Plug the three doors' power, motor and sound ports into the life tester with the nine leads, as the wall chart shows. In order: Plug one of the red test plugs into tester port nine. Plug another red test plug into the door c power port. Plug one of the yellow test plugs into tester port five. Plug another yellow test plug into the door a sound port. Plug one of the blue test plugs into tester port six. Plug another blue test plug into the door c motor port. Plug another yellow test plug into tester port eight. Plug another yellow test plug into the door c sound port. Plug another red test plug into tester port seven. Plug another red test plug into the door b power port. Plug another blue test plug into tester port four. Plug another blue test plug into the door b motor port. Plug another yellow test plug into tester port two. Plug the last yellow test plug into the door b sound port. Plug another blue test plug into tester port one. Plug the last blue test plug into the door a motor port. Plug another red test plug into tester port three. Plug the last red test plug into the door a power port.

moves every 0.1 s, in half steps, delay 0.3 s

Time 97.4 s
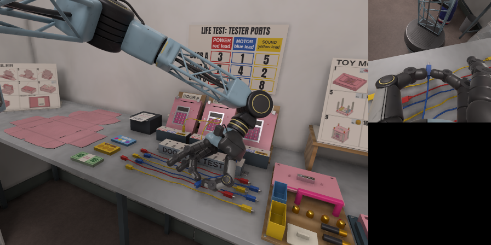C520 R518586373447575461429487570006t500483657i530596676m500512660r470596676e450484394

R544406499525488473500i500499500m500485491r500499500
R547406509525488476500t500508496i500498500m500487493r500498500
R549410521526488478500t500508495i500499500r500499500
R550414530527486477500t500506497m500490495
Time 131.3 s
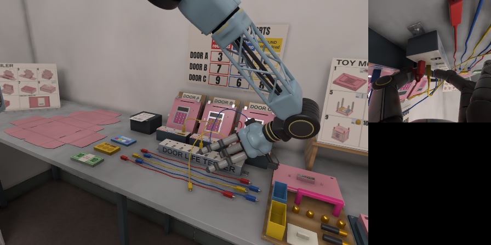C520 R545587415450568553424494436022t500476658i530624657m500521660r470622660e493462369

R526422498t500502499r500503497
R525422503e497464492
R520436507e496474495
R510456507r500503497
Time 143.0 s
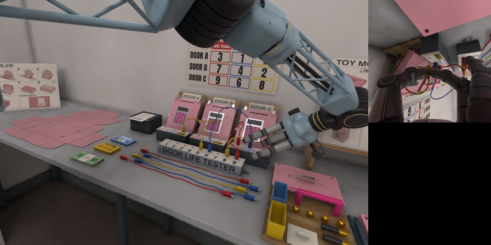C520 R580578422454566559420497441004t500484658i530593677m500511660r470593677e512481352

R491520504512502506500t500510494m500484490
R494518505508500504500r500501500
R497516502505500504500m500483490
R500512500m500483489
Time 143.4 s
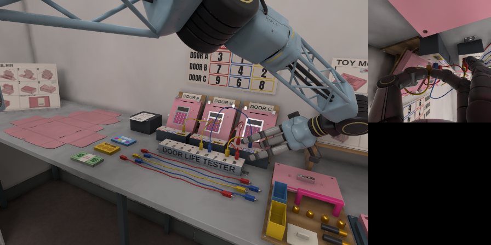C520 R579581423452561564419498441004t500484658i530594676m500511660r470594676e514484350

R500508500t500511494m500482489
Rt500513493m500480487
R500504500t500514491m500478485
Rt500516490m500475483
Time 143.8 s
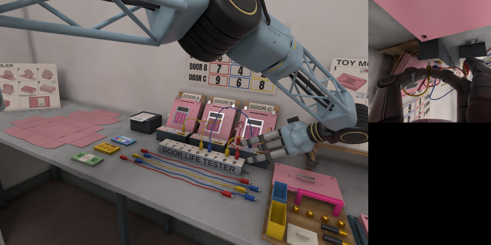C520 R578583424451558565419498441004t500484658i530594676m500511660r470594676e515487349

hold
R501508502499492498500
R502510503499484498500
R502514503498482501500
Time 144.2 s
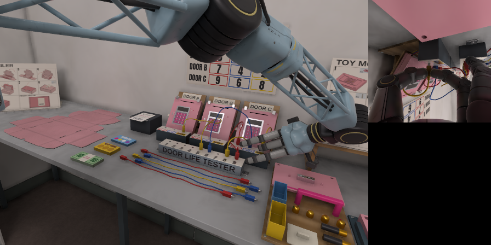C520 R578583423451558565419498441004t500484658i530594676m500511660r470594676e515487349

R501514502498486501500
R501514502500498500500
R498514501502512499500
R494512502500520500500
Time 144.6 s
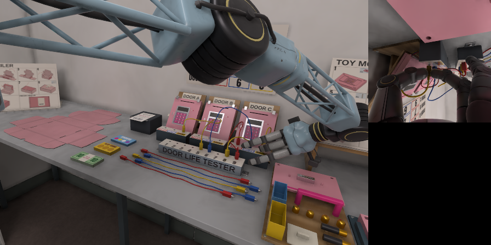C520 R578583424445559559426497433004t500484658i530594676m500512660r470594676e517496344

R494512502500514500500
R497510502500498500500
R500510503498486501500
R502510503498482501500
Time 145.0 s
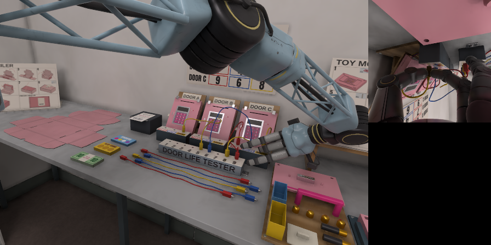C520 R578585424450558564420498440004t500484658i530594676m500511660r470594676e515491347

R501508502500488500500
R498510501500504500500
R496510501500514500500
R494510502500518500500
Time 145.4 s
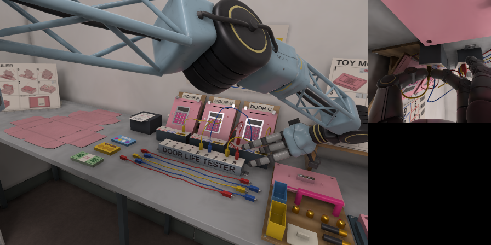C520 R579585424444558558427497432004t500484658i530594676m500512660r470594676e519502340

R496512501500516500500
R496512501
R496510501
R497506500
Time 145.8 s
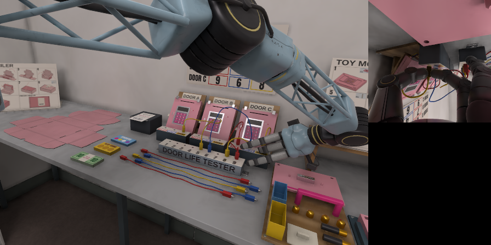C520 R579585424451558565420498440004t500484659i530594676m500511660r470594676e515490347

R497504500
hold
hold
R498500501
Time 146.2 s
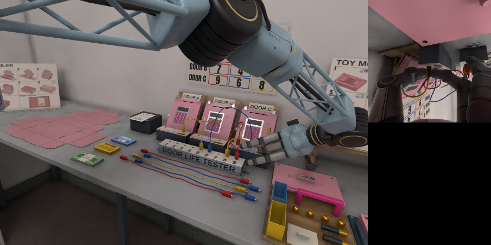C520 R578585424451558565419498441004t500484659i530594676m500511660r470594676e515489348

R498496501
hold
hold
Rt500508495m500486492
R500498500t500500499m500499500
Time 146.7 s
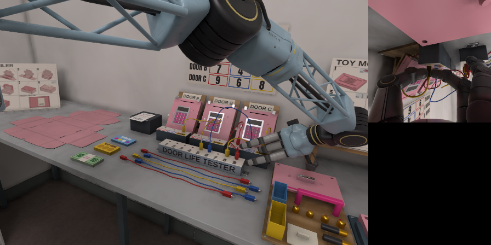C520 R578585424451558565419498441004t500484659i530594676m500511660r470594676e515489348

R500500500t500499500m500501500
Rt500499500
Rt500498500m500502500
Ri500502499m500502500r500502499
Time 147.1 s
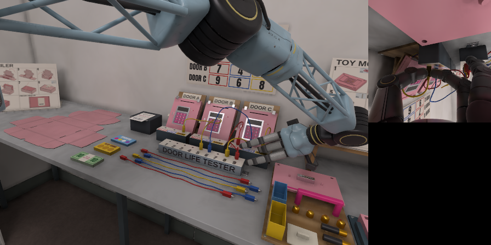C520 R578585424451558565419498441005t500484658i530594676m500512661r470594676e515489348

R502494496t500495500i500504498m500506500r500504498
R506486491497500500500t500493500i500516491m500508500r500516492
R512474486495500496500t500495500i500520489r500517491
R515466486492500493500t500498500i500516490r500516490
R514468489483498488500i500514490r500513491
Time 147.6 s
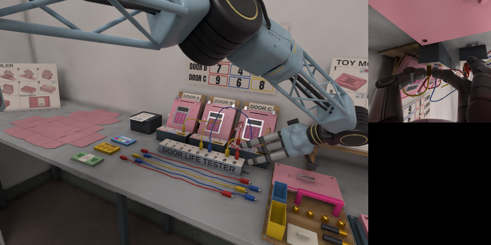C520 R579583423451559565419497441015t500479658i530600673m500517660r470601674e515488348

R514476495475498484500i500510493r500511491
R513480500470500480500r500508493
R511484502467500477500i500504497r500505496
R511484502467498477500
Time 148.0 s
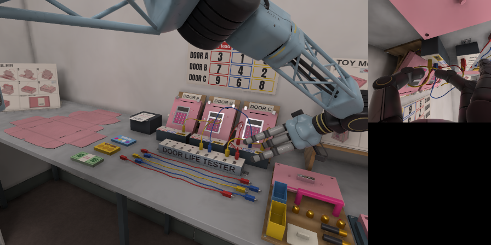C520 R582577420456569557419498441021t500477658i530621660m500521661r470619662e512479352

R511484504467498477500r500501499
R512484503467500477500
R508480504469500479500
R507468502474500482500
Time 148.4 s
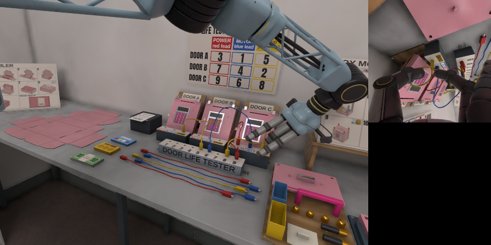C520 R585574420468586539419497441021t500477658i530625657m500521661r470624657e504473361

R507456502482500486500
R503456500490500493500
R500466500
R502482499
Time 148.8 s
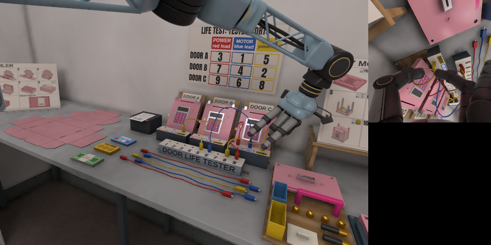C520 R588568420480595523419497441021t500477658i530625657m500521661r470624657e497469367

hold
hold
R500500500
hold
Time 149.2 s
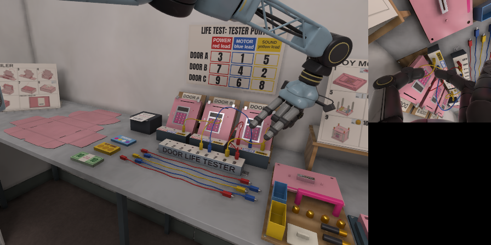C520 R588563421481596521419496441021t500477658i530625657m500521661r470624657e496467368

hold
R490500500498504497500
R477500500495512496500
R458498501492520496500
R447500500489528496500
R436502498486534495500
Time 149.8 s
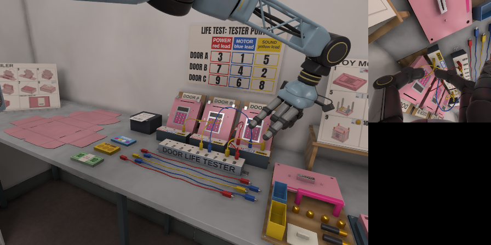C520 R586563421483596520417496445021t500477658i530625657m500521661r470624657e492465371

R433500501485536496500
R433502501485536496500
R434504500483536498500
R433504501483536498500
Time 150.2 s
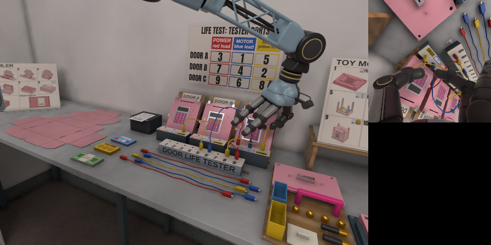C520 R573563421490598515406496466021t500477658i530625657m500521661r470624657e475458381

R433506501483534500500
R434506500484534502500
R437506500484536502500
R436506501484536502500
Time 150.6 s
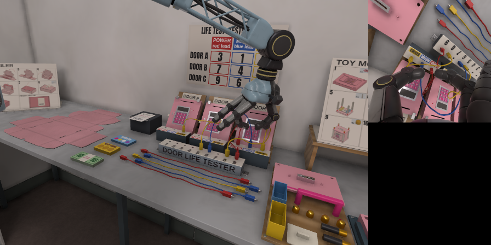C520 R561564421495600508401496490021t500477658i530625657m500521661r470624657e461456387

R433506501484536505500
R436506498485536506500
R437506500485534506500
R436510501486534508500
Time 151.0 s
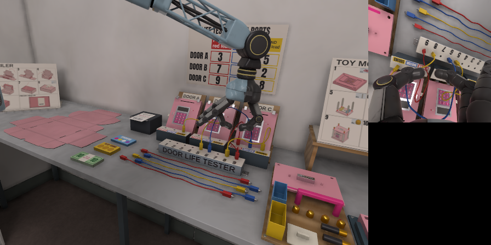C520 R545565421494600497402494521021t500477658i530625657m500521661r470624657e445457393

R436512501486536508500e466520511
R439514499487536510500
R437516500488534511500
R436518498488534511500
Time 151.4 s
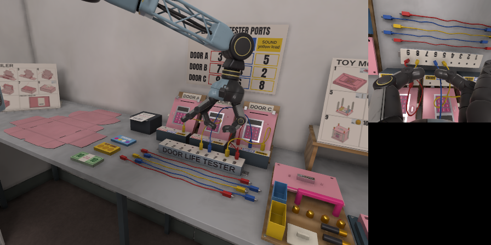C520 R532567421488599490412494547021t500477658i530625657m500521661r470624657e436460396

R436518498488536511500
R437516500491536512500
R439516499492536513500
R438518497491536514500
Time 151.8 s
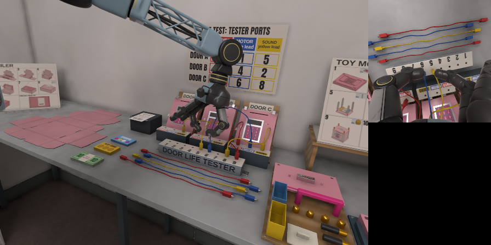C520 R518571421478597487428493569021t500477658i530625657m500521661r470624657e431462397

R436518498494536515500
R438518497494534515500
R438516497495534516500e486502501
R438516497496536515500
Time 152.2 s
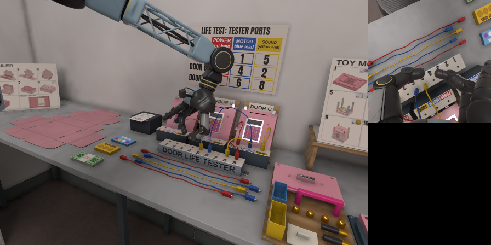C520 R504575420466593489450492586021t500477658i530625657m500521661r470624657e427462397

R435518497496536515500
R435516497499536516500
R438516497500536517500
R438516497500536517500
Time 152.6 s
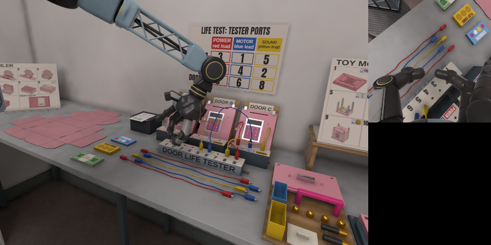C520 R490579420454589497476491597021t500477658i530625657m500521661r470624657e423461397

R436518496502534516500
R435518494504534515500e483486498
R435518494504536515500e479488499
R434520495504536515500
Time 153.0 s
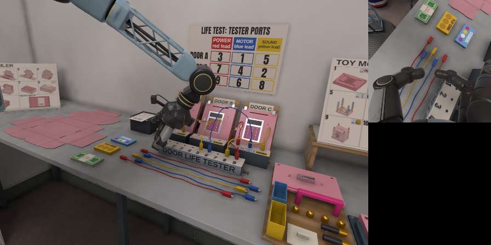C520 R476582420445583511503489599021t500477658i530625657m500521661r470624657e421457397

R436520496505534514500
R439522496505534514500
R444524495507532512500e492496499
R456522495504524509500e493504500
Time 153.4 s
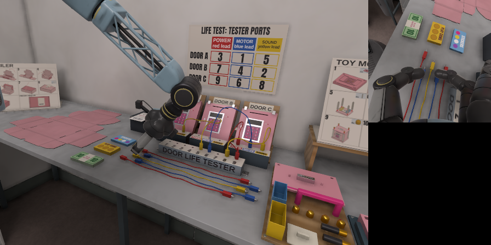C520 R462587420442576529531487594021t500477658i530625657m500521661r470624657e417454396

R472516496504514505500e493504500
R486508498502506503500
R494504499501502502500
hold
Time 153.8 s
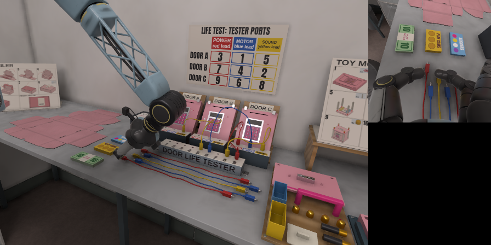C520 R452591419444571542548487587021t500477658i530625657m500521661r470624657e415454396

hold
hold
R497510502499500498500
R494522505
R492530506
